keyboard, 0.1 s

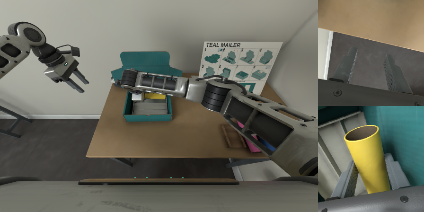R -84 439 386, 8 88 46, 3 -47 88, 43. L -345 342 350, 21 98 -1, 1 -1 -100, 44. Base. Head 0 55. Camera 535, 0 82 57, 100 0 0

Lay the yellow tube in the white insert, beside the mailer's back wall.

R> f9 w1 x6
